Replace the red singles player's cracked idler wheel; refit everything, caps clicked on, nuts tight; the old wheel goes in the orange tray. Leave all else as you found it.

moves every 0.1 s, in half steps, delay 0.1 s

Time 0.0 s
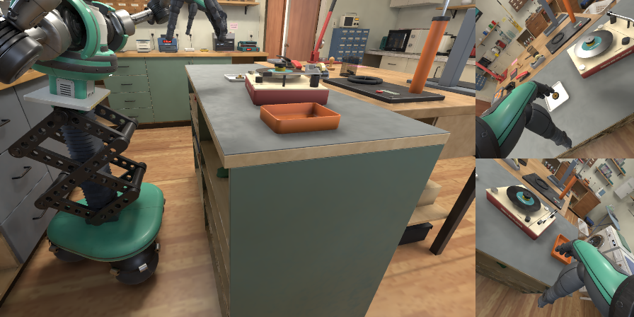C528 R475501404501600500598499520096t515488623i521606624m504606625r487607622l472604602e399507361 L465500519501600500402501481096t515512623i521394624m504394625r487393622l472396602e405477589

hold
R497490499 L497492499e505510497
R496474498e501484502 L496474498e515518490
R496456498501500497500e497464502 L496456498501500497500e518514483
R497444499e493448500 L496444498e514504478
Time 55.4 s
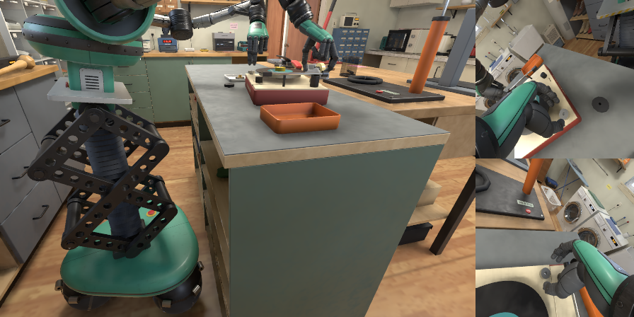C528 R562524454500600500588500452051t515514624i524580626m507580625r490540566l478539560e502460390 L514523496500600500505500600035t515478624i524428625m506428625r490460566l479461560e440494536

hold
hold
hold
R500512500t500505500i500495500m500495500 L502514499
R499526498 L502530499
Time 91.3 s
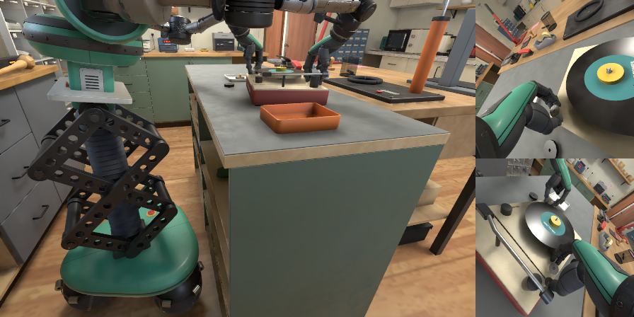C528 R562531452500600500459500591035t515522624i523572625m506572625r490540566l479539560e505486385 L515532496500600500437500423017t515469624i524439625m505436625r490460557l479460552e438499536

L498498501
Lr500498499l500499499
R500500500500500500500
hold
Ri500501500 Lt502478492i498510496m500511495
R500500500500504500500i500499500 L500498500500504500500t500491497i499504498m500505498
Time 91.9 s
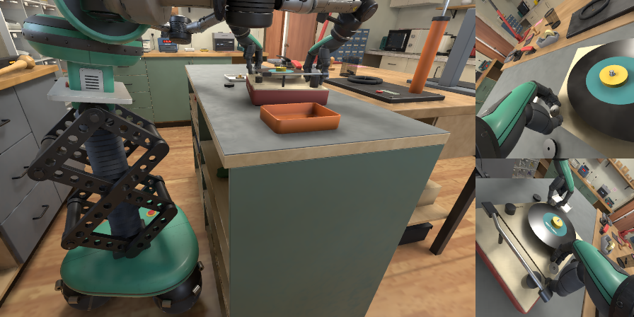C528 R562531452500600500457500590035t515522624i523572625m506572625r490540566l479539560e506486388 L515532496500600500438500422017t515469624i524439625m505436625r490457556l478458551e439499535

R502500499500508500500 L502498499500508500500t500501500i500499500m500499500
R501500497500516500500i500499500 L501498497500516500500t500501500m500499500
R499500498500526500500 L499498498500526500500t500501500i500498500m500498500
R499500498500554500500 L499500498498554501500t500501500i500498500m500498500
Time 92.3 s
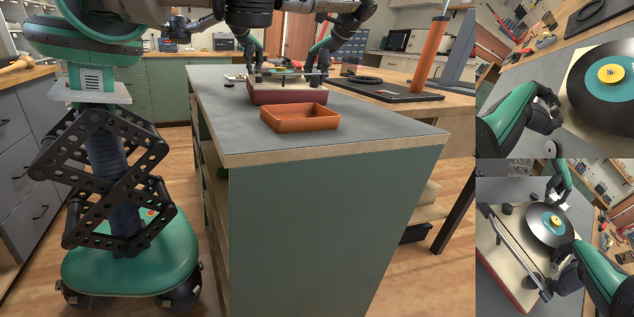C528 R563531452500600500462500593035t515522624i523571625m506572625r490540566l479539560e505486386 L516532496500600500433500425021t515472624i524438625m505434625r490457556l478458550e439498536

R497500499500586500500e476492405 L497500499498586501500t500504500i500495500m500496500r500501501l500500501e450498558
R494500499500600500500t501499501 L494498499498600501500t500507500i500492500m501495500r500503503l500502504
R493500500502600499500t502498501 L494496499497600499500t500507500r500502506l500501503
R495500503502596499500 L497494499497596499500t500503500l501501504
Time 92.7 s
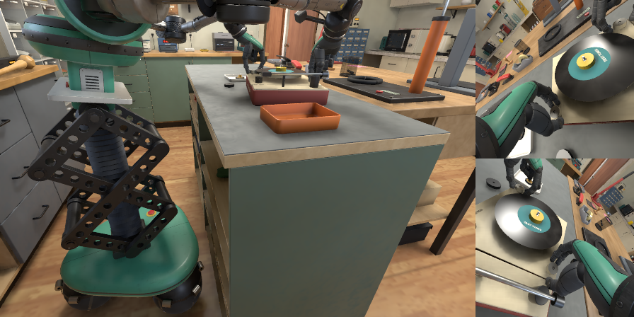C528 R562531452500600499514501599034t515523624i523571625m506572625r490540566l479539560e501485370 L515532495499600501405499469029t515475624i524432625m505430625r490459557l478459552e430498545

R497500502502594499500t501497500 L498492501497594499500r500500503e468496527
R498500504500592500500t500499500 L498490501497594499500r500500502l501502504
R499500506500598500500 L498494504497598499500r500500502
R500500507500602500500t500501500 L498498504497604499500r500500502l500501503
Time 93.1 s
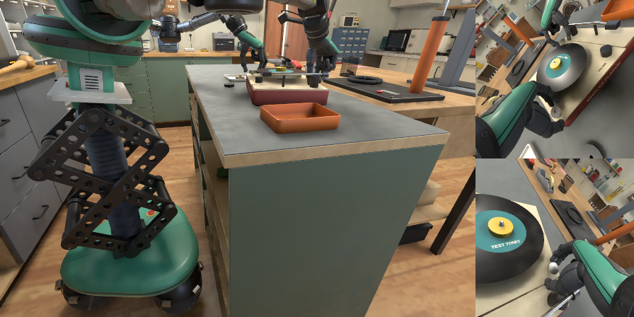C528 R562531452500600500573501568036t515521625i523571625m506572625r490540566l479539560e498481363 L514530495499600501407499536035t515479624i524429625m506428625r490460562l479460556e424498551

R503500505499608498500 L499498503497608499500i500500501r500500502
R502500503497610499500 L501500502497610499500r500500502
R504500502497612499500 L501504502497610499500r500500502
R504500502497604499500e523496598 L501508502499604498500
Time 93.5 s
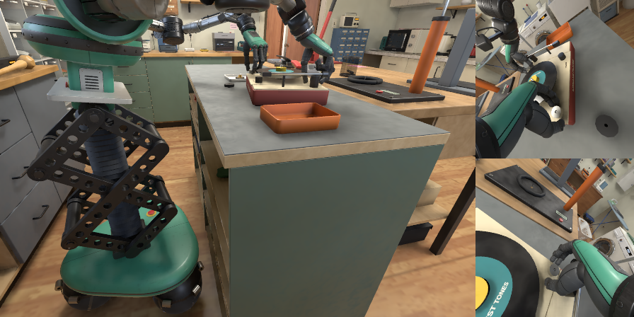C528 R562531453500600501600500500035t515522625i523571625m506572625r490540566l479539560e502481373 L514530496500600500457499590035t515479624i524428626m506428625r490460565l478461559e430499545

R501500502497566499500 L500506500500566500500
R498500501498526501500 L500502500500526500500
R497500499498506501500
R497500499
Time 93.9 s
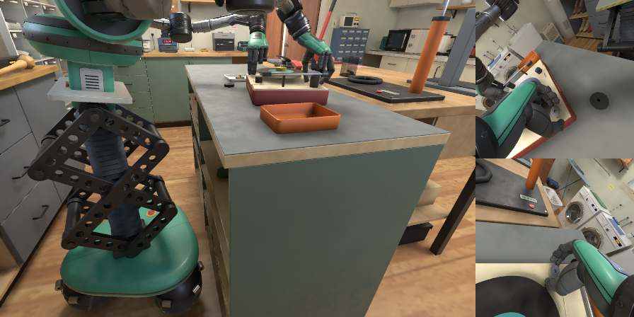C528 R563531453500600501588500453034t515522625i523571625m506572625r490540566l479539560e505480386 L515532496500600499505501600035t515479624i524429626m506428625r490460566l478461559e439496535

hold
hold
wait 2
L501500502
hold
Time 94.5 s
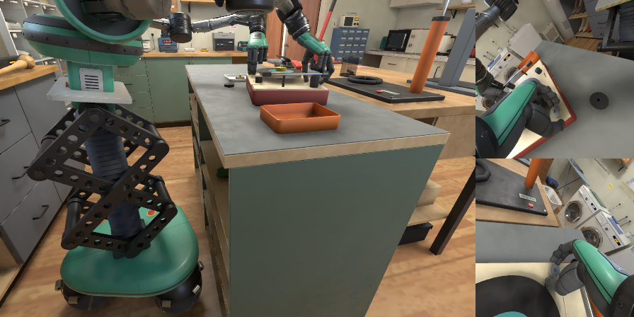C528 R562531453500600500588500452034t515522625i523571625m506572625r490540566l479539560e505480386 L514532496500600500505500600035t515479624i524429626m506428625r490460566l478461559e439496535

hold
Rt499499499
hold
Rt500505500i500496500m500495500 Lt500495500i500507500m500505500
Rt500504500
R500498500500498500500 L499500498500498500500i500507499m500505500
